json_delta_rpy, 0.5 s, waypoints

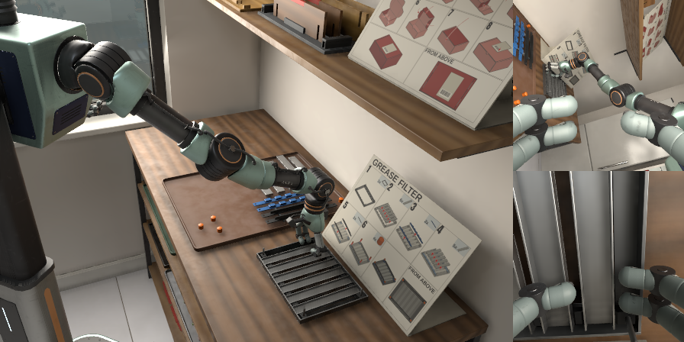R 359 -662 12, -1 2 -100, 69 72 1, 33, tips 0 -26 129, 12 24 130, -12 24 130. L 356 47 359, 6 -100 -2, -38 -4 92, 33, tips 0 26 129, 12 -24 130, -12 -25 131. Base. Camera -721 -909 974, 79 31 -53, 38 -93 2

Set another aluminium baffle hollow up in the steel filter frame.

{"right": {"position": {"x": 3.7, "y": 0.5, "z": 37.6}, "rotation": {"roll": 0.1, "pitch": -0.1, "yaw": 0.0}, "grip": 0.27, "thumb": {"thumb_x": 0.0, "thumb_y": 0.0, "thumb_z": 0.7}, "index": {"index_x": 0.0, "index_y": 0.6, "index_z": 0.1}, "middle": {"middle_x": 0.0, "middle_y": 0.6, "middle_z": 0.1}}, "left": {"position": {"x": 0.0, "y": -0.4, "z": 0.0}, "thumb": {"thumb_x": 0.0, "thumb_y": -0.1, "thumb_z": 0.0}, "index": {"index_x": 0.0, "index_y": 0.5, "index_z": -0.1}, "middle": {"middle_x": 0.0, "middle_y": -0.1, "middle_z": -0.1}}, "base": {"forward": -0.1, "left": -0.2, "turn_left": 0.0}}
